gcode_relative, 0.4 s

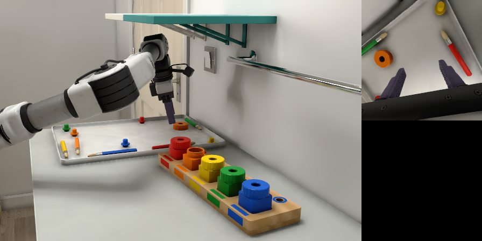R 784 151 83, 24 4 -97, -32 -94 -11, 70. Base. Camera 355 -1025 402, 35 90 -26, 93 -36 1

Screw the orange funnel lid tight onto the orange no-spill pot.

G91 G1 X54.2 Y81.7 Z0.3 A-6.3 B-3.1 C22.8 S70.0
